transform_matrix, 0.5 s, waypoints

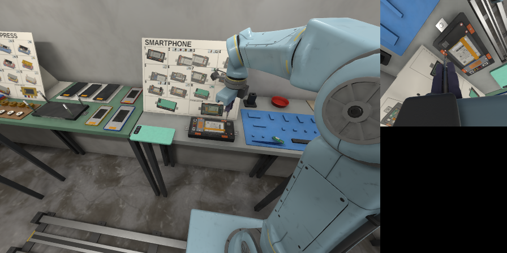R 453 110 101, -1 -2 -100, -84 54 0, 7. Base. Head 8 46. Camera 20 196 427, 69 10 -72, 14 -99 0
matrix: -0.539 -0.842 -0.010 0.453 -0.842 0.539 -0.017 0.110 0.019 0.000 -1.000 0.101; gripper: 0.007
base: 0.000 0.000 0.000
head: 0.141 0.802

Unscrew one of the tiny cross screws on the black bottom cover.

matrix: -0.924 -0.382 -0.009 0.450 -0.381 0.924 -0.011 0.109 0.012 -0.007 -1.000 0.098; gripper: 0.000
